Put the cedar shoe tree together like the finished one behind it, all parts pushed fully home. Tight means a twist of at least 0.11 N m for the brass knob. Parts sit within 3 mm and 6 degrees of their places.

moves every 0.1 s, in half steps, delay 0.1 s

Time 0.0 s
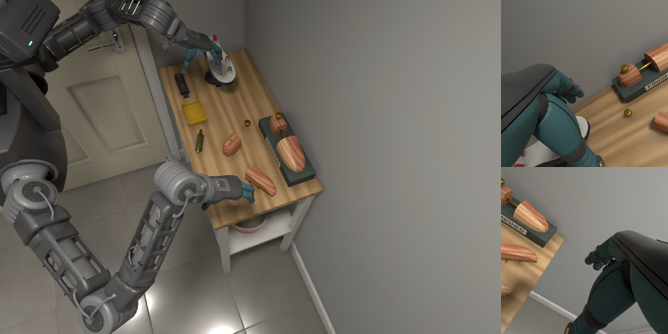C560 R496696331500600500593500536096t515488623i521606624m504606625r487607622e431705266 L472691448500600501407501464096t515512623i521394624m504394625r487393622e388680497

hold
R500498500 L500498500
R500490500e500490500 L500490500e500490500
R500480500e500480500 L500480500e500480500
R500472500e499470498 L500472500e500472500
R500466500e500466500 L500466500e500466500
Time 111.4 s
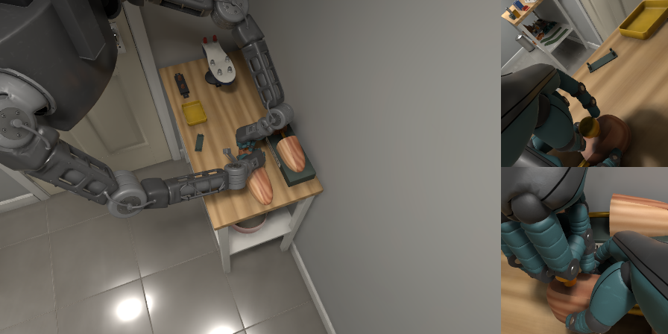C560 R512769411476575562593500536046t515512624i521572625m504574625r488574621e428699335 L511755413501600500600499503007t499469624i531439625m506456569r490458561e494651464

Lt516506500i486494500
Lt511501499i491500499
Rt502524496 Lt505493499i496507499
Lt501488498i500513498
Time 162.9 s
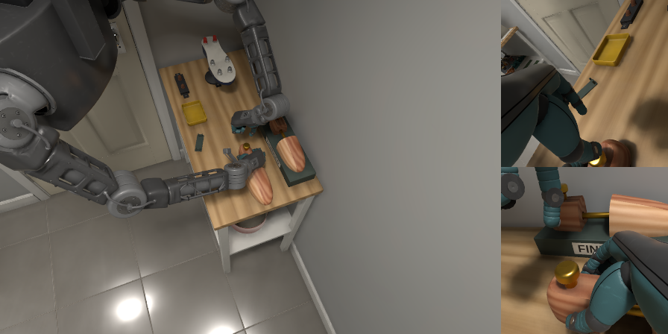C560 R513769411476575562593500536046t515512625i521572625m504574625r488574621e428699335 L507742422502600500596498471026t515482624i515425625m506457574r490459566e496639471

L486470534
L489478523
L495486516
L497494508
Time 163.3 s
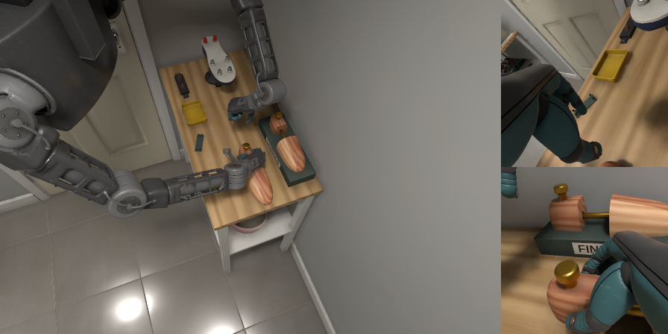C560 R512769411476574562593500536046t515512625i521572625m504574625r488574621e428699335 L504735429501600500596498471026t515482624i515425625m506457574r490459566e494634481

L499498503
hold
Rt501524496
L500500500
hold
R500500500500498500500
R499500498500496500500
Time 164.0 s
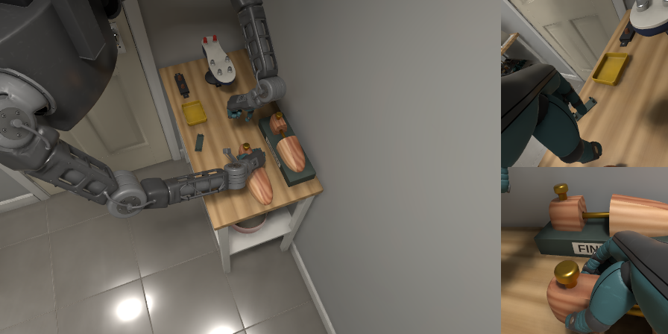C560 R512769411476575562593500536046t515512625i521572625m504574625r488574621e428699335 L504734430501600500596499471026t515482624i515425625m506457574r490459566e494633482

R499500498500496500500
hold
R500500500500498500500
hold
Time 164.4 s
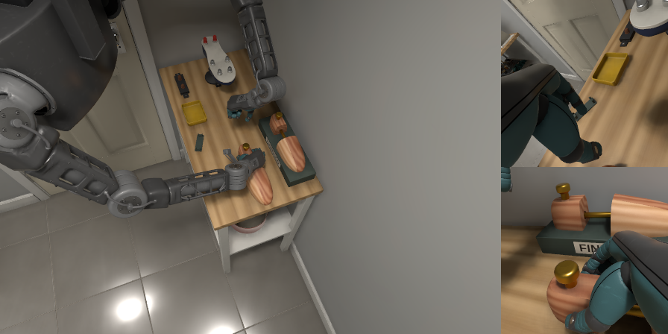C560 R512769411475575562592500538046t515512625i521572625m504574625r488574621e429698335 L504734430501600500596499471026t515482624i515425625m506457574r490459566e494633482

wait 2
Rt500514499i500494499m500496499r500498500
Rt500501500i500499500m500499500r500499500
Rt500498500i500502500m500502500r500502500
Rt500497500i500504500m500504500r500504500
Rt500493500i500513500m500511500r500511500
Rt500487499i500519500m500517500r500516500
